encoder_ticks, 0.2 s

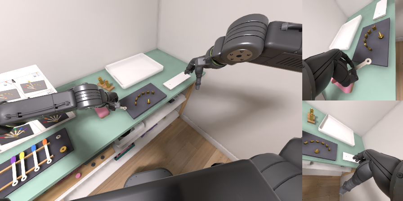R joints 144 70 -121 135 83 -75 64, 421 -238 1074, 0 0 -100, 100 0 0, 81, tips 13 -10 103, 18 89 104, 3 90 105, -11 90 102, -24 88 86. L joints 83 49 -88 131 50 -79 73, 454 104 926, -2 0 -100, -98 21 2, 0, tips 14 -29 91, 16 -47 92, 6 -38 52, -9 -36 47, -18 -35 43. Torso joints 671. Base. Camera 128 -14 1336, 62 -12 -77, -18 -98 0
3685,2849,670,3587,2993,1190,2779,81,13,-10,103,18,89,104,3,90,105,-11,90,102,-24,88,86,2994,2601,1047,3536,2619,1153,2879,0,14,-29,91,16,-47,92,6,-38,52,-9,-36,47,-18,-35,43,671,0,0,2048

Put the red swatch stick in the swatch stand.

3683,2851,668,3590,2989,1192,2780,81,13,-10,103,18,89,104,3,90,105,-11,90,102,-24,88,86,3063,2422,961,3412,2615,1126,3028,0,16,-35,88,16,-42,90,6,-38,52,-8,-35,47,-18,-35,43,673,0,0,2048
